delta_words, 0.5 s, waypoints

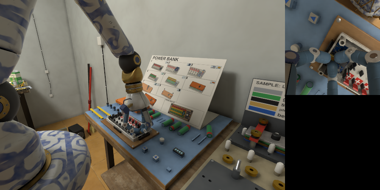R -7 292 426, 14 98 -17, -63 22 74, 7, tips 0 -12 132, 11 6 133, -10 5 133. Base. Camera 1184, 0 33 94, 100 1 0

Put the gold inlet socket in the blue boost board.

R down 6 away 2 cw 1 close 7t500502499i496498498m504498498 B500500500
